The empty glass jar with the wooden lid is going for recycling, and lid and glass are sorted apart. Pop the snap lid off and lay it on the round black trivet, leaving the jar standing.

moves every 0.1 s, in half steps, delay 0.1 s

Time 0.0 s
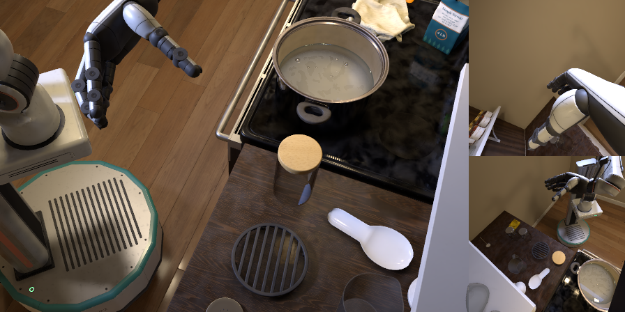C558 R462653378547520414412510454136t521485675i530648677m506649678r482650673l460647646e359649453

hold
Ri499500500m500498500
Ri497500500m500473498r500485502l500497502
Ri494500500m501437479r501441491l502469509
Ri493500499m502424446r502417458l509424494
Rm503447440r503432425l510415454
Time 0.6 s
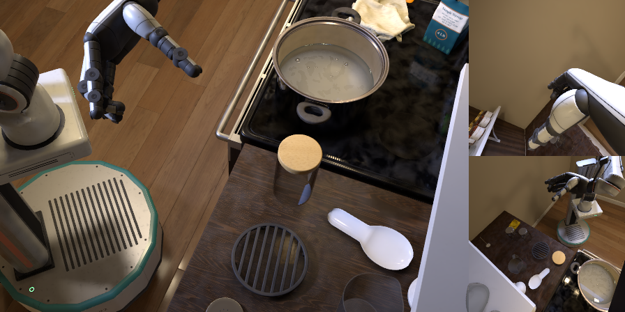C558 R462652378547520414412510454117t521484675i525648677m506598665r483606670l462625654e359649453

Rm502479458r502470436l506448436
Rm501495484l501486452
Rm500498491r501500492l500500482
Ri500501500m500500494r501500497l501502492
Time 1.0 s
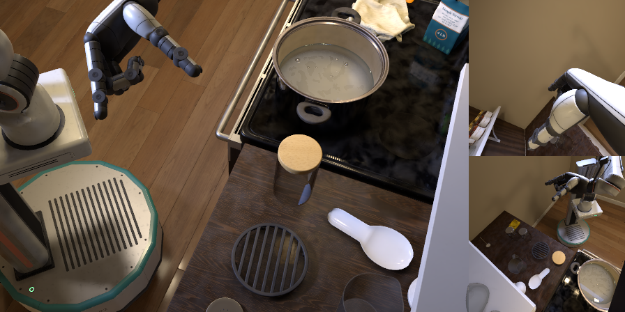C558 R462653378547520414412510454097t521484675i522643678m509562611r485557596l469554591e359649453

R504506501500496502500t500506501i500497500
R515518506501490506500t500511501
R528530510503482510500t500508501i500495500
R538540513506476513500t500502500i500499500
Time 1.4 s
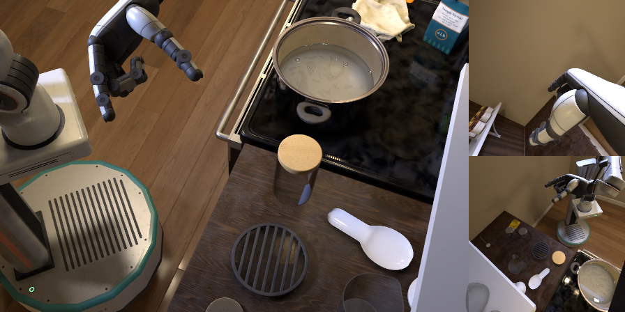C558 R465655379550522417414507450086t522493676i522640678m509562606r486557594l470556585e358649453

R543548517506472517500t500508501i500491501m500500498r500500498l500500498
R549554518505468520500t500502500i500499500m500500499r499500500l500500499
R551556517507466519500t500507501i500494501m500500498r500500498l500500498
R551556517507466519500t499497499i499504499m500500501r500500501l500500501
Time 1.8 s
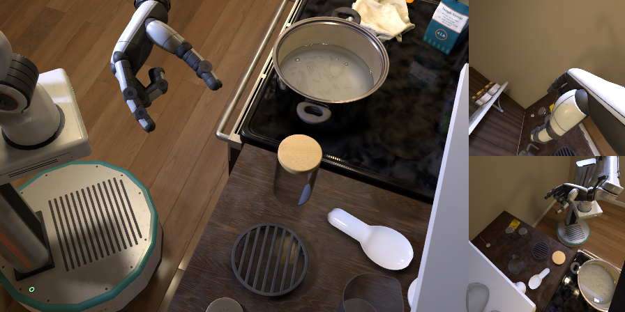C558 R476667383563532429426499433079t522498677i522635679m509562605r486557593l470556584e356649453

R553558517507466519500
R553558517507466519500
R553556517507466519500t500499500i500501500
R553556517507466519500
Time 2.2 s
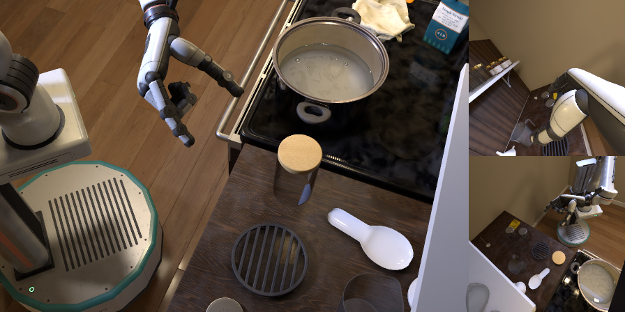C558 R488681387573545448445493417083t521496676i521637678m509562605r486557594l469556585e355649453

R553556517507466519500
R554558515507464519500
R554556515507464519500
R554556515507466519500
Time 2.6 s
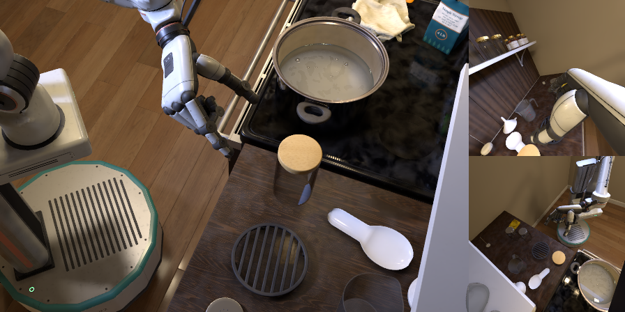C558 R501694392576558469469491405083t521496676i521637678m509562605r486557594l469556585e357649453

R556556515507466519500
R556556515507466519500
R554556515507466519500
R556558513504466518500
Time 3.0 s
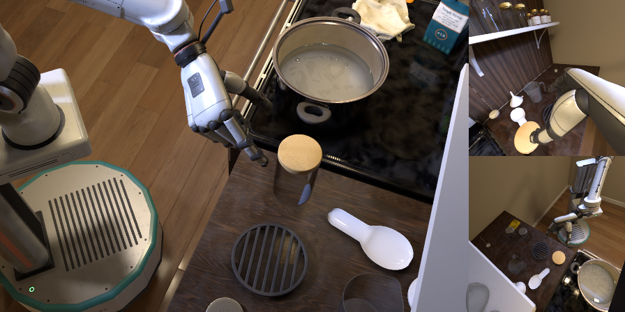C558 R513708397571570491494493400083t521496676i521637678m509562605r486557594l469556585e364649452

R554554511504470516500
R550550511506472515500
R541542509504474514500
R533534504503480510500
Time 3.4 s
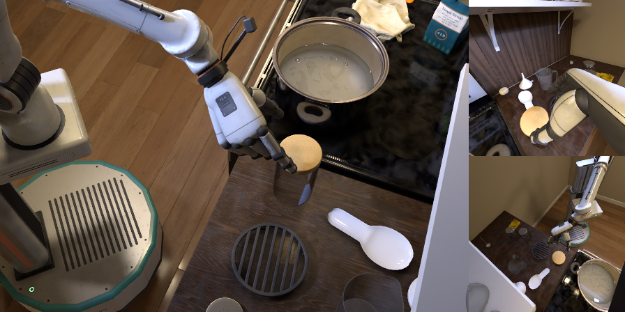C558 R523719400563578507515497401082t521496676i521637678m509562605r486557594l469556585e375650449

R520522501503486506500
R506506501500494502500
hold
hold
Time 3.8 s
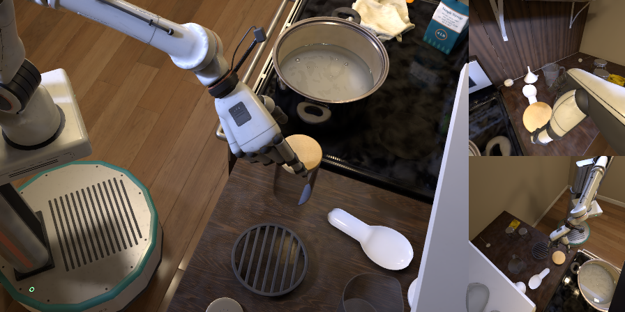C558 R528725401557581515525500403082t521496676i521637678m509562605r486557594l469556585e381652447

hold
hold
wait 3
R499512504t500504500i500497500
R501528506t500506500i500495500
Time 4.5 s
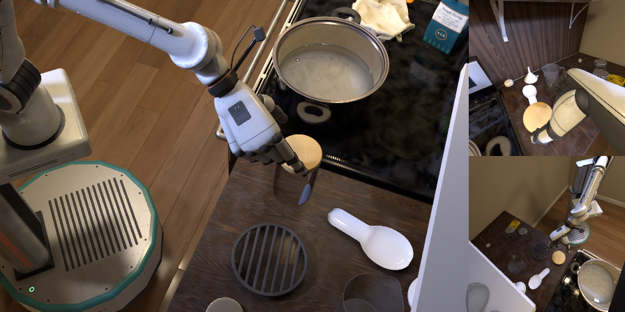C558 R528725401557581515525500403082t521496676i521637678m509562605r486557594l469556585e381652447

R507538509
R513540510t500504500i500496500
R515538508t500506501i500495501m500500499r500500499l501500499
R515532506t500501500i500499500m500499500r500501500l501500500
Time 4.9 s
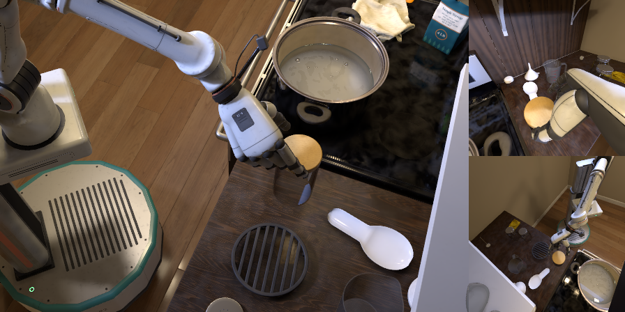C558 R530734403557581515525500403072t521503677i521631678m509562605r486557594l469556585e384653447

R511522505t500505500i500496500m500500499r500500499l501500499
R509514505t501510500i501490500m500500496r500501496l500500497
Rt500498500i500501500m500500501r500500501l500499500
Rm500500502r500500502l500500501
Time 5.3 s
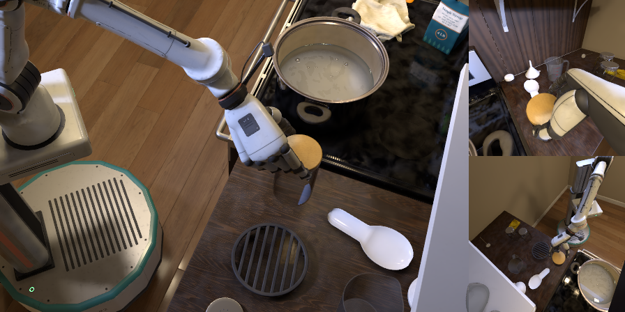C558 R533738404557581515525500403064t521509677i522626678m509562603r486557591l470556583e388654446

R498500500t500494500i500505500l500500502
R498500500t500508500i500493500m500500499r500500499l500501500
Rt501517500i501484500m500499495r500500496l501500496
Rt500502500i500499500m500500501r499500500l501500500
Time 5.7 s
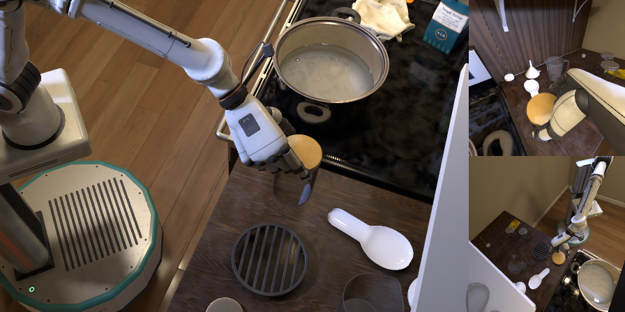C558 R533738404557581515525500403065t521508677i521626678m509562605r486557593l470556584e388654446

Rt500502500i500498500m500500501
Rt500510500i500489500m500501499r500501499l500500499
Rt501519500i501481500m500500495r500500496l500500496
Rt501519499i501480500r500500496l501501496
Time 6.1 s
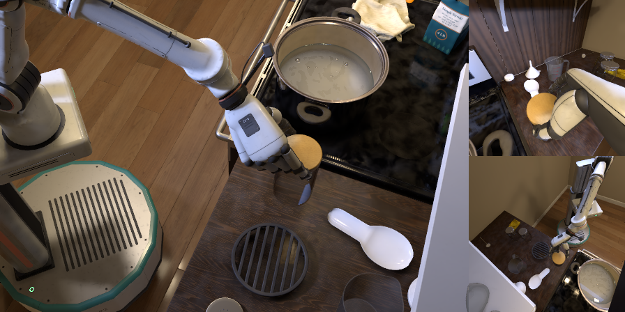C558 R533738404557581515525500403063t521509677i521625678m509562603r486557592l470556582e388654446

Rt501521499i501479500m500500496r500500496l501501496
Rt501520499m500500496r500501496l501501497
Rm500500496r500501496l500501497
Rm500500496r500501496l500501497
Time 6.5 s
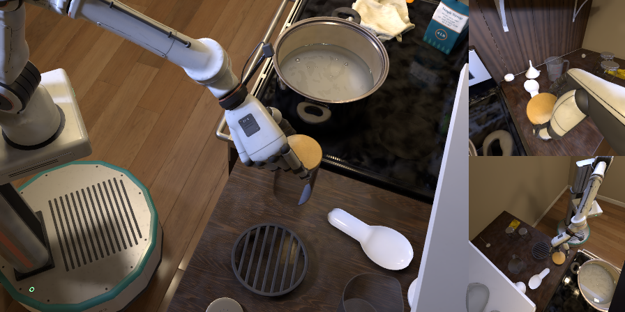C558 R533738404557581515525500403062t521510677i521625678m509562597r486558586l470557578e388654446

R498496500m501500496r500501496l500501497
R498494500m501500496r500501496l500501497
R498490500m500501496l500501497
R498484500r499502498l500501498
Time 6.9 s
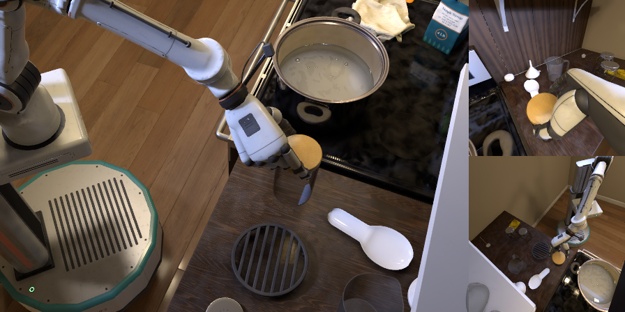C558 R533738404557581515525500403062t521510677i521625678m510562592r486559581l469559574e388654446

R496482501m500502498
R496486501
R498484500
R498482500
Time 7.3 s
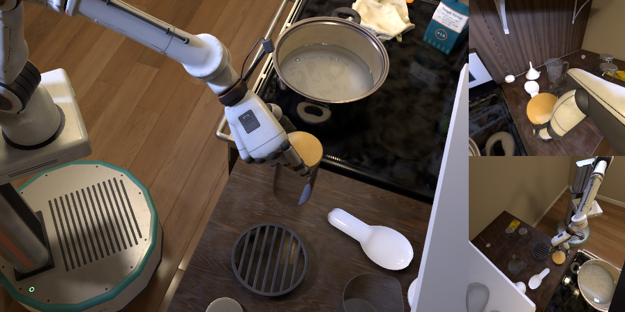C558 R533735404557581515525500403063t521510677i521625678m509564589r486560580l469559572e387654447

R498484500
hold
hold
hold
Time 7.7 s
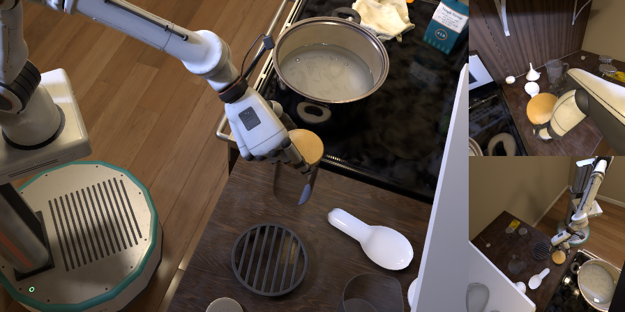C558 R533733404557581515525500403063t521510677i521625678m509564589r486560580l469559572e387654447

R492492483500506500500
R485486460500510500500
R475484437500516500500
R471484421500520500500
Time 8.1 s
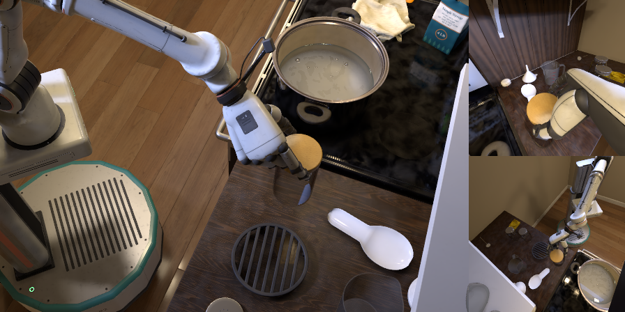C558 R531731398558581512520500402063t521510677i521625678m509564589r486560580l469559572e387654446

R468488409500524500500
R465494402500526500500
R465514402500528500500
R468534409498528500500
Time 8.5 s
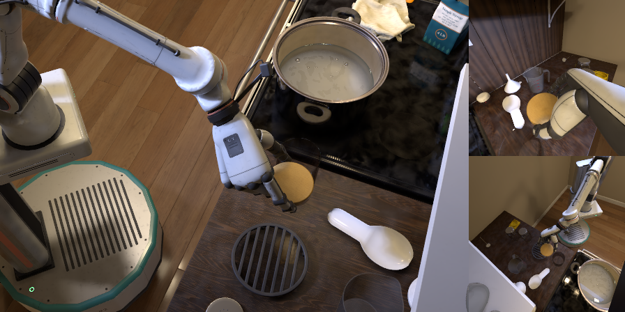C558 R524730378559581502503501400063t521510677i521625678m509564589r486560580l469559572e387654443

R476564429498528500500
R483586450498528500500
R488600467498528500500
R491604477498528498500
